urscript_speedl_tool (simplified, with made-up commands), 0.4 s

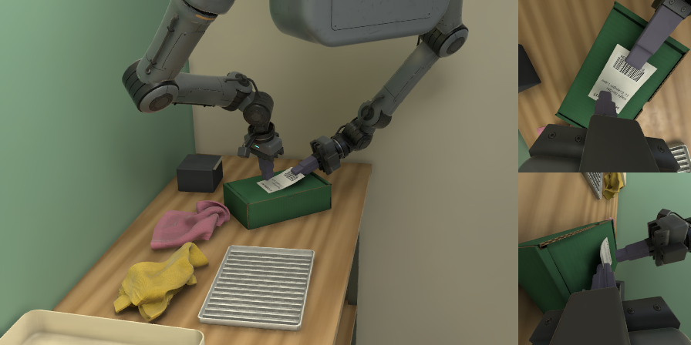R 82 681 1609, -85 34 -41, -30 -94 -15, 0. L 1 670 1577, 9 96 26, 72 12 -68, 0. Base. Camera 778, -1 39 92, 100 3 0

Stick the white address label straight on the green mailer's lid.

right: speedl(in_tool([0.000, 0.000, 0.001, 0.00, 0.02, -0.01]), a=5)
right: rq_move(222)
left: speedl(in_tool([-0.011, 0.005, 0.046, 0.00, 0.00, 0.00]), a=5)
left: rq_move(255)
set_base([0.000, 0.000, 0.000])
